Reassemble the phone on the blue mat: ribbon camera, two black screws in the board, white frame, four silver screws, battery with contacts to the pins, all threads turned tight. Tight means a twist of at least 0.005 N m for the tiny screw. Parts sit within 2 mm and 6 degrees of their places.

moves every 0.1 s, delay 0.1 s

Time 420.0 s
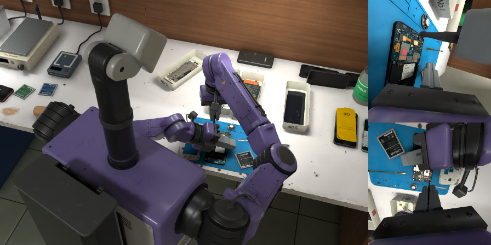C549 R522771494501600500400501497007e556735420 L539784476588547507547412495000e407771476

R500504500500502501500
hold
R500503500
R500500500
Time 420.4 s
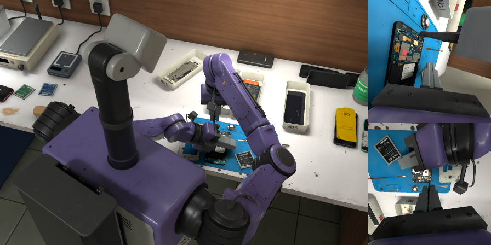C549 R522771494500600500400500504007e556736420 L539784476588547507547412495000e407771476

R500498500
R500497500500495500500
R500496500500486500500
R499497500500467500500
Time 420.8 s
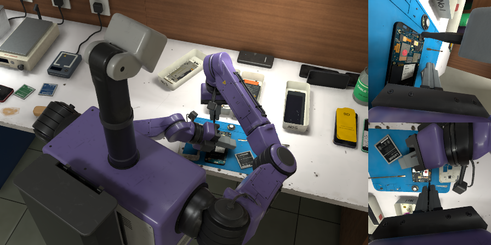C549 R522771494500600500400500501007e556736420 L539784476588547507547412495000e407771476

R500499500500448500500
R500500500500435500500
R500500500500430500500
R500499500500429500500
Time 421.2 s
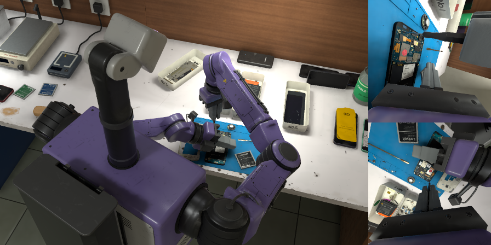C549 R522770494500600500418500443007e558732420 L539784476588547507547412495000e407771476

R500499500500429500500
R500500499500430501500
R500500499500430501500
R500500499500429500500e504486500
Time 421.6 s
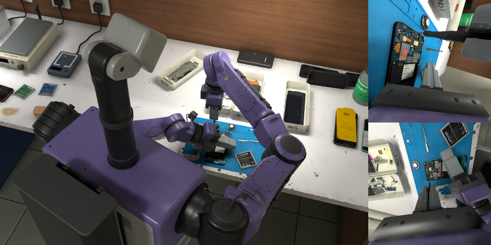C549 R522770494500600500490500401007e560725420 L539784476588547507547412495000e407771476

R500499500500429500500
R500500500500429500500
R500500500500429500500
R501500499500429500500
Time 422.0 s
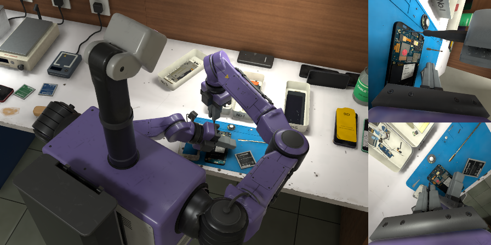C549 R522770494500600500569500427007e561720420 L539784476588547507547412495000e407771476

R501499499500429500500
R501499500500430500500e501489500
R500499500500430501500
R500500500500429501500
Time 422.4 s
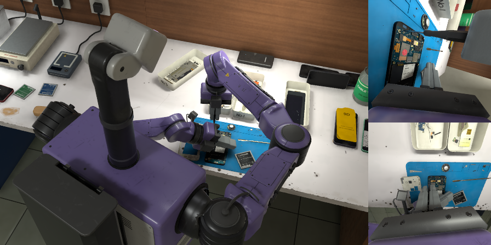C549 R522770494500600500600500505007e562715420 L539784476588547507547412495000e407771476

R500500500500429500500
R501500500500429500500
R500500500500429500500
R500499501500429500500
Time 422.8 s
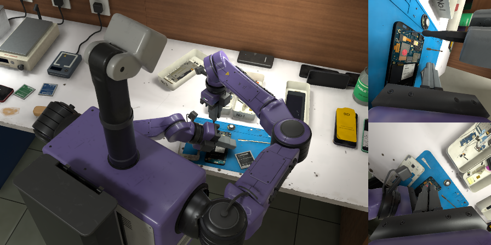C549 R522770494500600500561500579007e562711420 L539784476588547507547412495000e407771476

R500500500500429500500e499494501
R500499500500429500500
R500500500500429500500
R500501500500429500500
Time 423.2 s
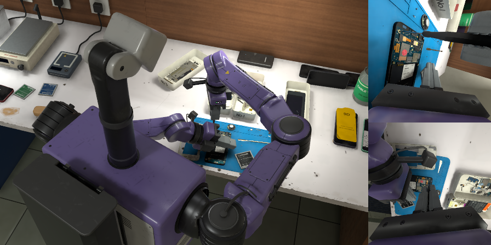C549 R522770494500600500480500598007e562708420 L539784476588547507547412495000e407771476

R500502501500433500500
R500502500500453500500
R500503500499480500500
R500502500500517500500
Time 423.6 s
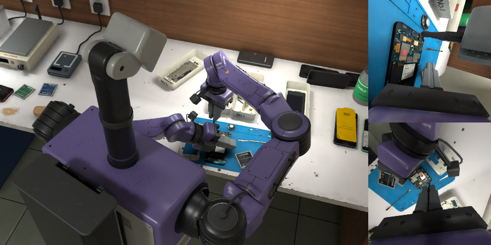C549 R522771494500600500421500561007e561705421 L539784476588547507547412495000e407771475

R500502500500547500500
R500501500500566500500
R500501499500572500500e503512498
R500501499500573500500
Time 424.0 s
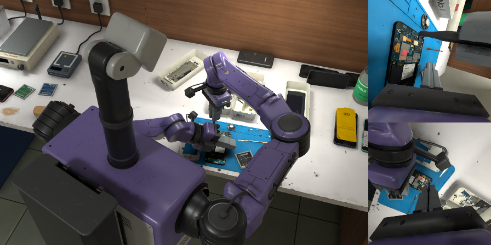C549 R522771494500600500463500593007e561706421 L539784476588547507547412495000e407771475

R500501499500573500500
R500501500500573500500
R500501500500573500500
R499501500501573500500
